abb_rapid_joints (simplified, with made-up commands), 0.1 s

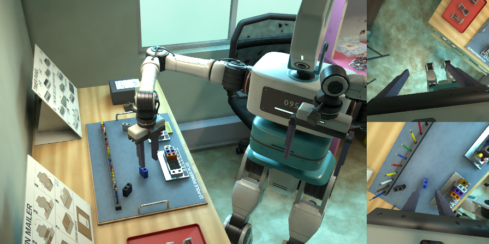R joints 105 83 -104 113 -88 91 -44, 374 -412 90, -1 0 -100, -96 27 1, 48. L joints 135 35 -98 106 -50 98 -109, 350 130 314, 0 0 -100, 0 -100 0, 128. Torso joints 311. Base. Camera 1253 233 1035, -71 -40 -58, -51 86 2
T_ROB_R: MoveAbsJ [105.4,82.7,-104.2,113.3,-87.6,90.9,-43.8], v10, fine, tool0;
T_ROB_R: g_MoveTo 48.2;
T_ROB_L: MoveAbsJ [134.9,35.4,-98.0,106.3,-49.9,97.6,-108.9], v10, fine, tool0;
T_ROB_L: g_MoveTo 128.0;
Set_torso [311.1];
Set_base [0.0,0.0,0.0];

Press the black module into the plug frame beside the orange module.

T_ROB_R: MoveAbsJ [107.2,72.2,-108.9,99.4,-85.7,86.7,-61.0], v600, fine, tool0;
Set_base [-0.3,0.0,0.0];
